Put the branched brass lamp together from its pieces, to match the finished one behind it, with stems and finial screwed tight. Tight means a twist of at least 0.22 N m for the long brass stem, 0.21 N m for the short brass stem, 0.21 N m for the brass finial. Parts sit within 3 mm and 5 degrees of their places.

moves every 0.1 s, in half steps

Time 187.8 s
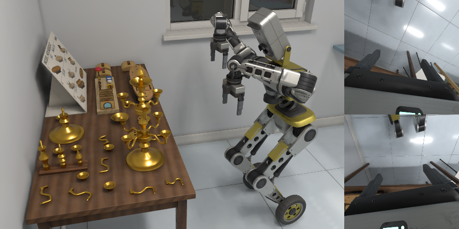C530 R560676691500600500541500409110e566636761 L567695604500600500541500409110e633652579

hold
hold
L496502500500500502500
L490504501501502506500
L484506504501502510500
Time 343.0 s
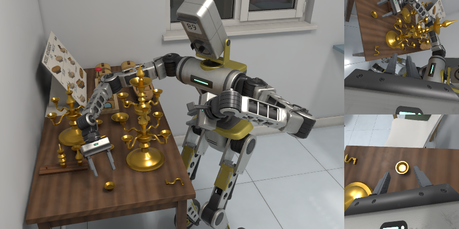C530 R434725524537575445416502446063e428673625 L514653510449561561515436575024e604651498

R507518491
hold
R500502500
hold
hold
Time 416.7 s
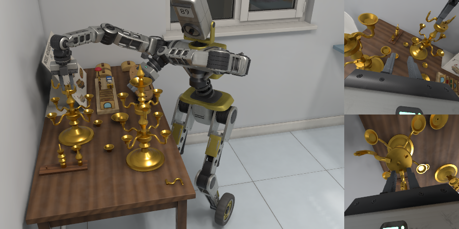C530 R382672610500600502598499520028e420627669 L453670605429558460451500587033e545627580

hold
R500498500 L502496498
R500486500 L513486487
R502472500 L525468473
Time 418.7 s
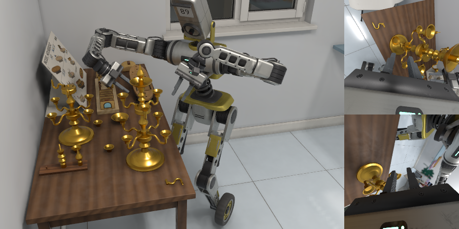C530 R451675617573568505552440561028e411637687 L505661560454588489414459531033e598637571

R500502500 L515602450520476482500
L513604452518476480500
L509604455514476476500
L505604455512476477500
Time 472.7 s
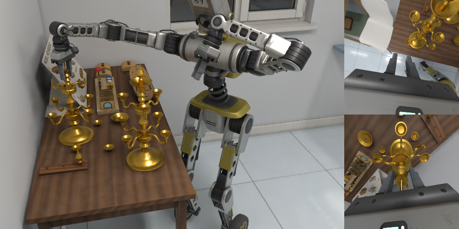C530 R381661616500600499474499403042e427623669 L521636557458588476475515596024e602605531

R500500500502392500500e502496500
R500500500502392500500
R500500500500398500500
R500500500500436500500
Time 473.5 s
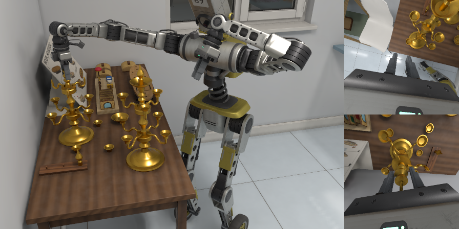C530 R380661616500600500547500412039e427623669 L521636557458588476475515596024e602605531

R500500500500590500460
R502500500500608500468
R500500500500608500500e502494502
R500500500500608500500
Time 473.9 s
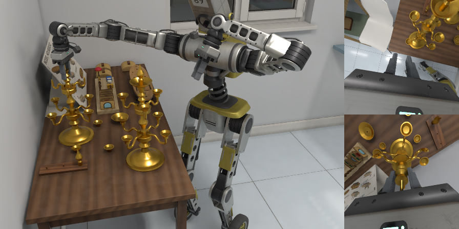C530 R380661616500600500471500404032e427623669 L521636557458588476475515596024e602605531

R500500500500608500500
R502500498500608500500
R502500498500610500500
R500500498498610500500
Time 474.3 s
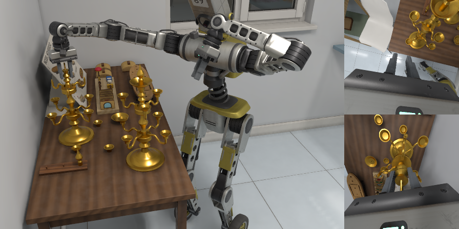C530 R380661616500600500411500455032e427623669 L521636557458588476475515596024e602605531

R500500498498608500500
R500500498498608500500
R500500498500608500500e502492500
R500500498500608500500
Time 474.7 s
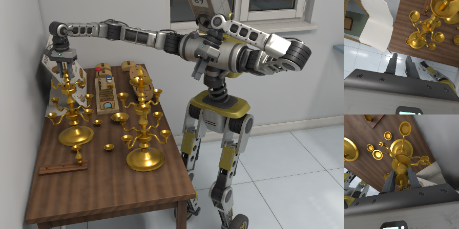C530 R380661616500600500406500533032e427623669 L521636557458588476475515596024e602605531

R500500498500608500500
R500500498500610500500
R500500498500610500500
R500500498500608500500
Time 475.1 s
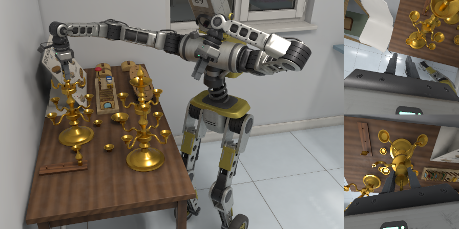C530 R380661616500600500459500591032e427622669 L521636557458588476475515596024e602605531

R500500498500608500500
R500500498500608500500
R500500500500608500500e502494504
R500500500500610500500
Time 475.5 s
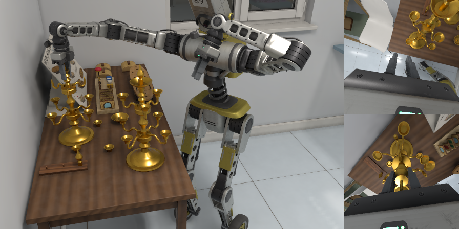C530 R380661616500600500537500593032e427622669 L521636557458588476475515596024e602605531

R500500498500610500500
R500500498500608500500
R500500500500608500500
R500500500500608500500
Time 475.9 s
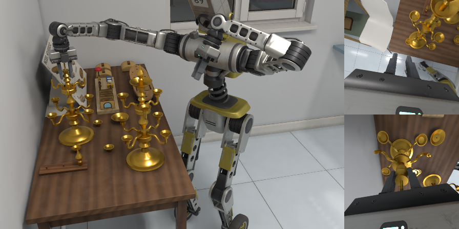C530 R380661616500600500588500547032e427622669 L521636557458588476475515596024e602605531

R500502500500608500500
R500502500500610500500
R500502500500602500500e502494502
R500500500500564500500
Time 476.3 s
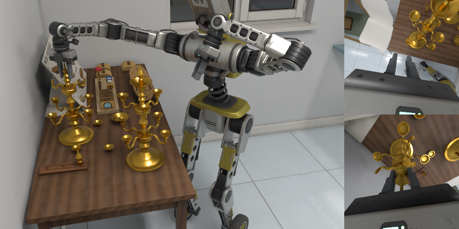C530 R380661616500600500594500465032e428622669 L521636557458588476475515596024e602605531

R500500500500524500500
hold
hold
R500500500500456500510
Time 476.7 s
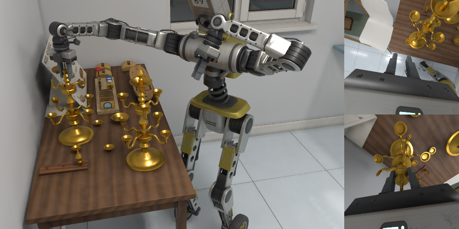C530 R380661616500600500593500464037e428621669 L521636557458588476475515596024e602605531

R500500500500410500500
R500500500500394500500
R500500500500394500500
R500502500500392502500
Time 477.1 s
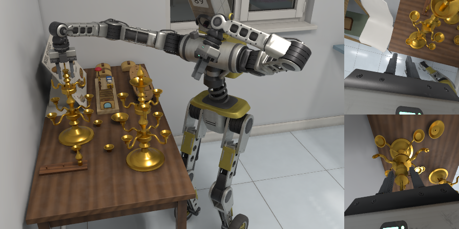C530 R380661616500600500592500540042e427622669 L521636557458588476475515596024e602605531

R500502500500392502500
R500500500500392500500
R500500500500392500500e500494500
R500500500500392500500
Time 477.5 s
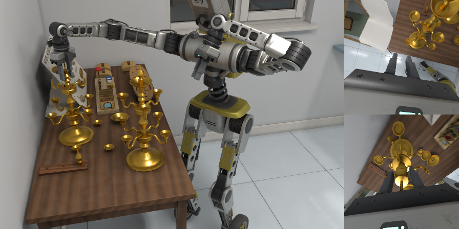C530 R380661616500600500535500594042e427622669 L521636557458588476475515596024e602605531

R500498500500392500500
R500500500500392500500
R500500498500392500500
R500500500500392502500
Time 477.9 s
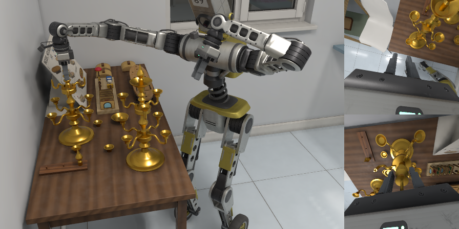C530 R380661616500600500466500594042e427622669 L521636557458588476475515596024e602605531

R500500500500392502500
R500500500500394500500
R500500500500394500500
R500500500500392500500e500498500
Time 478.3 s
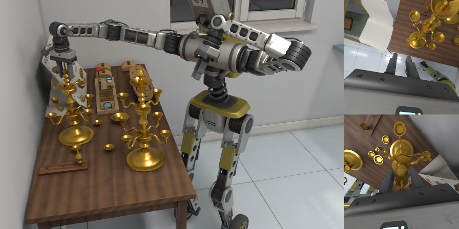C530 R380661616500600500405500532042e427623669 L521636557458588476475515596024e602605531

R500500500500392500500
R500500500500392500500
R500500500500392500500
R500500500500392500500
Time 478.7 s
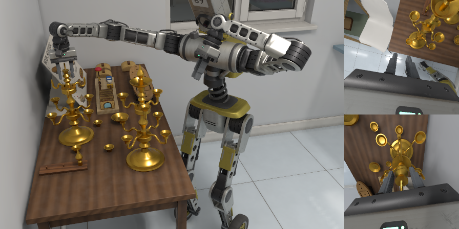C530 R380661616500600500411500455042e427623669 L521636557458588476475515596024e602605531

R500500500500392500500
R500500500500392500500e502496502
R500500500500394500500
R500500500500394500500
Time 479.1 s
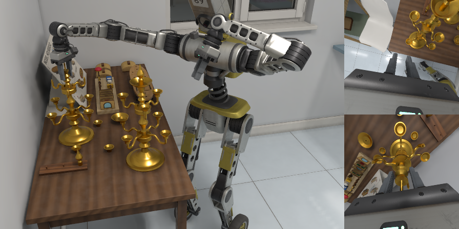C530 R381661616500600500470500405042e427623669 L521636557458588476475515596024e602605531

R500500500500392502500
R500500500500392502500
R500500500500400500500
R500500500502436500500
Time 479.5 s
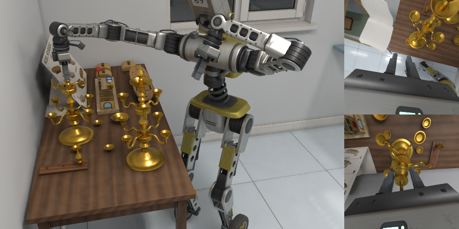C530 R380661616500600499542500409042e427624669 L521636557458588476475515596024e602605531

R500500500
R500500500500496500500
hold
hold
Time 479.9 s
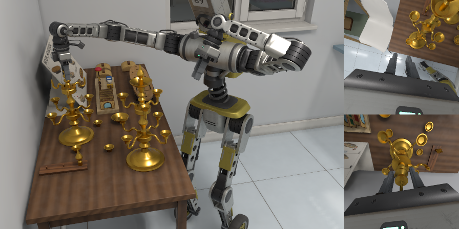C530 R380661616500600500547500412042e427624669 L521636557458588476475515596024e602605531

R500500500500546500485
R500500500500590500500e502494502
R500500500500608500500
R500500500500608500500
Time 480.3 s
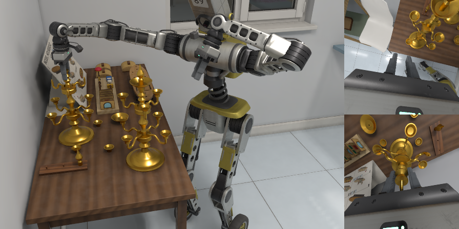C530 R380661616500600500486500401032e427623669 L521636557458588476475515596024e602605531

R502500500500608500492
R502500500500608500500
R502500498500608500500
R500500498498608500500
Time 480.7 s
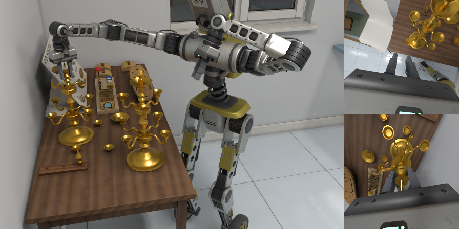C530 R380661616500600500419500441032e427623669 L521636557458588476475515596024e602605531

R500500498498608500500e500492500
R500500498498610500500
R500500498498610500500
R500500498500608500500
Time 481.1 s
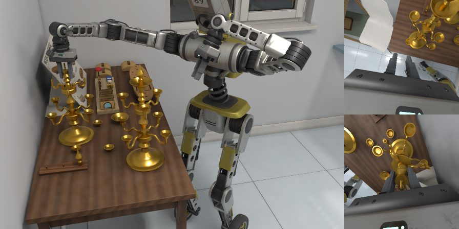C530 R380661616500600500402500518032e427623669 L521636557458588476475515596024e602605531

R500500498500608500500
R500500498500608500500
R500500498498608500500
R500500498498608500500
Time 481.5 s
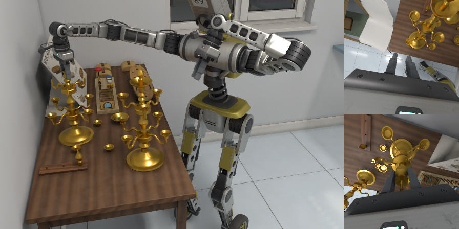C530 R380661616500600500444500583032e427623669 L521636557458588476475515596024e602605531

R500500498500608500500
R500500498500610500500e502494502
R500500498500610500500
R500500500500608500500
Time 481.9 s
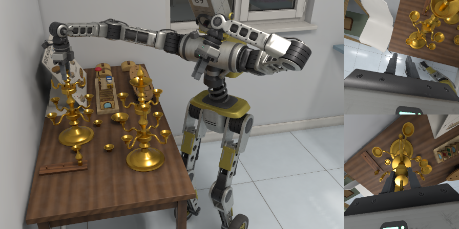C530 R380661616500600500521500598032e427622669 L521636557458588476475515596024e602604531

R500500500500608500500
R500502500500608500500
R500502500500608500500
R500502500500606500500
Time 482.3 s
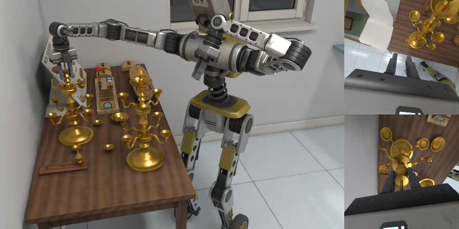C530 R380661616500600500585500553032e427623669 L521636557458588476475515596024e602605531

R500502500500592500500e502494502
R500502500500576500500
R500502500500568500500
R500502500500568500500
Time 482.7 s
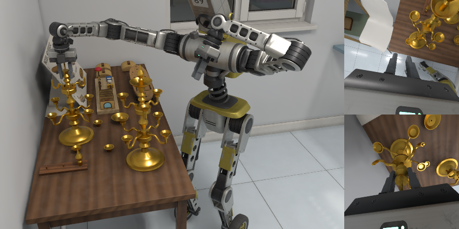C530 R380661616500600500600500501032e427622669 L521636557458588476475515596024e602605531

R500502500500570500500
R500502502500566500500
R500502502500544500500
hold
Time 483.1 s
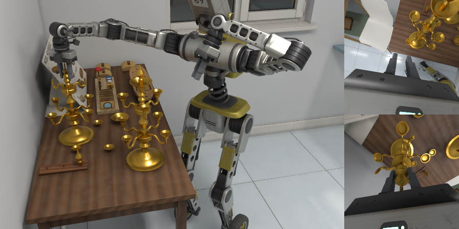C530 R380661616500600500594500466032e427622669 L521636557458588476475515596024e602605531

hold
hold
R500500500500504500536
hold
hold
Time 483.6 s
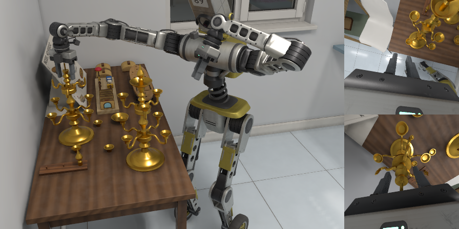C530 R380661616500600500593500465068e427622669 L521636557458588476475515596024e602605531

hold
R500478500
R500438500
R501422492500498500500
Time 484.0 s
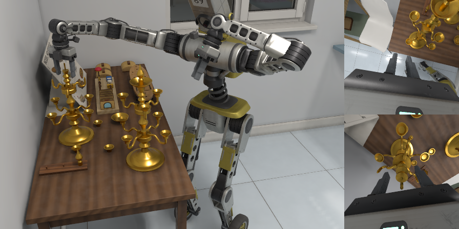C530 R380656616500600500593500464068e428620667 L521636557458588476475515596024e602605531

R502440478500494502500
R501478454503486506500
R502518427507476509500
R503548413509468513500
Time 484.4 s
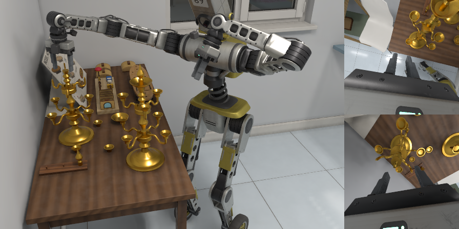C530 R381648609497600501596503471068e429616657 L521636557458588476475515596024e602605531

R504560411510464515500
R509564419512460517500
R518566422514458517500
R524572429516458514500e507516455
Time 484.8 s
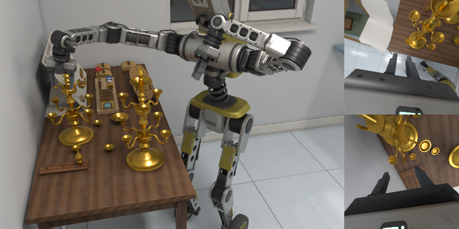C530 R382661591485599507599515499068e430620645 L521636557458588476475515596024e602605531

R532578444518456514500
R532586462519456512500
R526596481521458508500
R519602492523458506500
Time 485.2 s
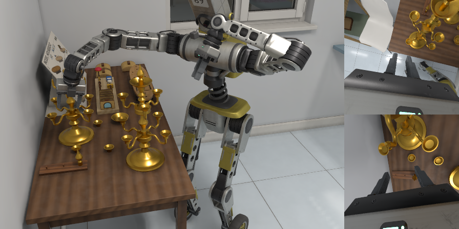C530 R389682580471595515590522537068e430625639 L521636557458588476475515596024e602605531

R514606498525460503500
R510606503526462501500
R509604505526464499500
R505602508524466497500
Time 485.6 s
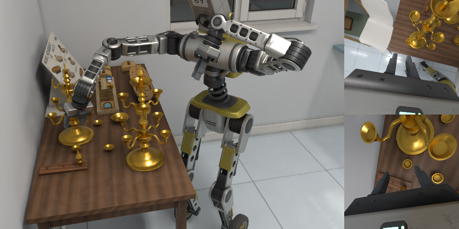C530 R392705580464590524575513565068e431635634 L521636557458588476475515596024e602605531

R503596508520470498500
R499582508516476498500
R497564506512482501500
R496546504510488501500
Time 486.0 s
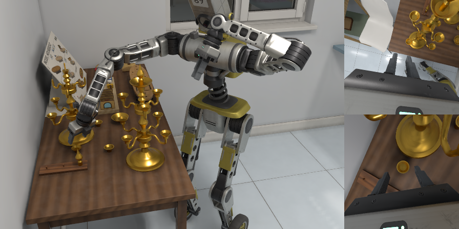C530 R392723582461587528561502579068e434645629 L521636557458588476475515596024e602605531

R498528502506492499500
R498514502502496500500
hold
R500502500
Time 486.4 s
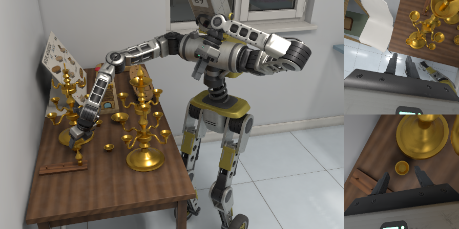C530 R391727582459587529558500581068e435647628 L521636557458588476475515596024e602605531

hold
hold
R494510505500500500493
R489522507
R485534512
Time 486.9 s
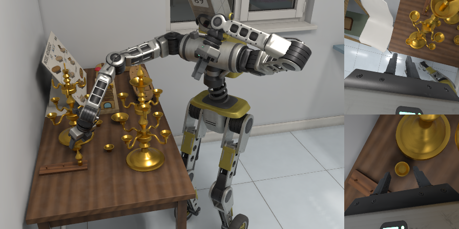C530 R390729583459587529558500581061e435649627 L521636557458588476475515596024e602605531

R485538512
R489536509
R492528505
R496514502
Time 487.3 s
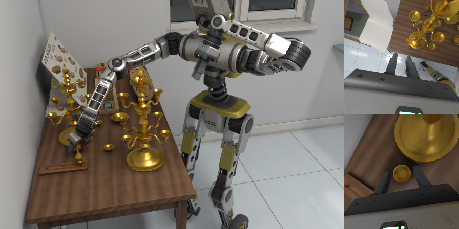C530 R388736585459587529558500581061e437654626 L521636557458588476475515596024e602605531

hold
hold
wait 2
R500500500500500500460
R500500500500500500460
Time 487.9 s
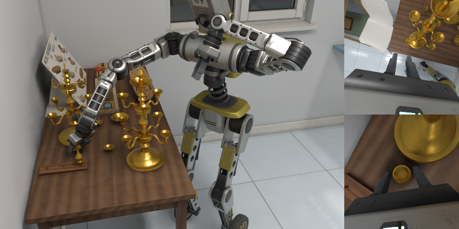C530 R388737585459587529558500581049e437654626 L521636557458588476475515596024e602605531

R500500500500500500460
R500500500500500500490
R500500500500500500490
R500500500500500500490
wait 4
R502490498
R506476495
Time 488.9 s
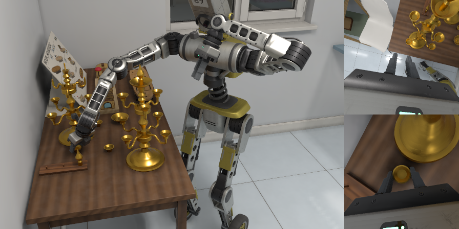C530 R388736585459587529558500581044e437654626 L521636557458588476475515596024e602605531

R509458491
R514446484e492458499
R519426474e494452497
R523410467e497446492
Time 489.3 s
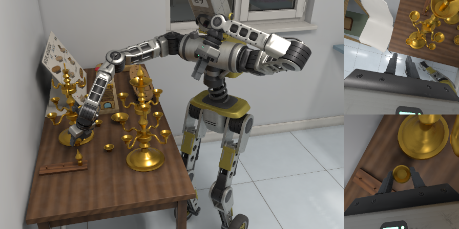C530 R391722581459587529558500581044e435646627 L521636557458588476475515596024e602605531

R517400468e499446492
R511396473
R502394484500498498500
R493392493500492496500
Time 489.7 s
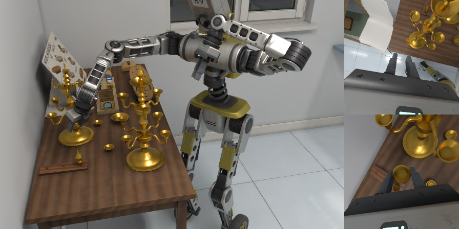C530 R393700576460587528557500582044e435634627 L521636557458588476475515596024e602605531

R486396500497478490500
R480398504494462485500
R475400511490452485500
R471400513486446485500
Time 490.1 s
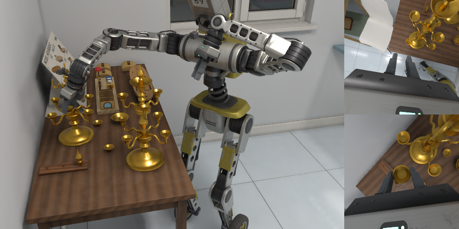C530 R389680577462591515536500593044e431623637 L521636557458588476475515596024e602605531

R470404517485444488500
R468410522485442492500
R467414528483440496500
R464416534484438500500
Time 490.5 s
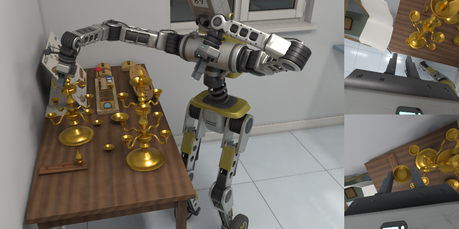C530 R381658582469594485488512599044e429618653 L521636557458588476475515596024e602605531

R461422547488436501500
R460430555490436505500
R459442567493434509500
R458458579497432510500
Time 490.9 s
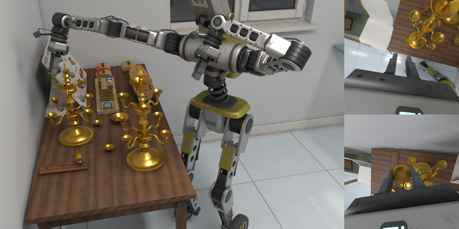C530 R373644595477591466443516581044e428618666 L521636557458588476475515596024e602605531

R460482591499434512500
R464504594502436514500
R470526594502438514500
R474538591502440514500
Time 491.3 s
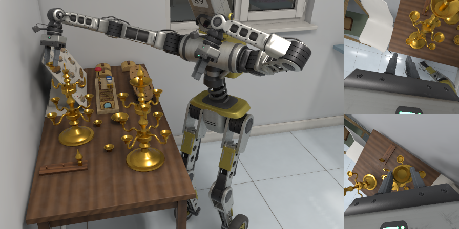C530 R365646615487589457412509546044e428622676 L521636557458588476475515596024e602605531

R477546583500446514500
R482550572497454512500
R488548554495466511500
R492540537495476509500
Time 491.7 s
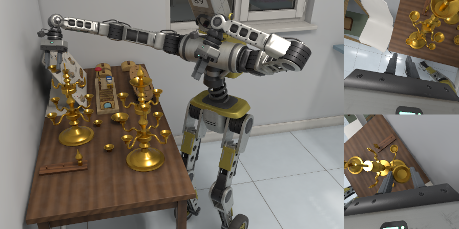C530 R362657629493587452401502517044e429628683 L521636557458588476475515596024e602605531

R496528521496484504500
R499518510498490502500
hold
hold
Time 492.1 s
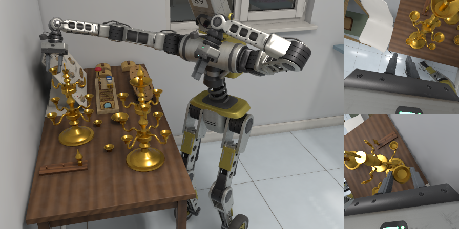C530 R361660631495587450401500511044e429630685 L521636557458588476475515596024e602605531

hold
R500500500
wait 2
R499502476500500498500
R497506456497500494500
R495506454
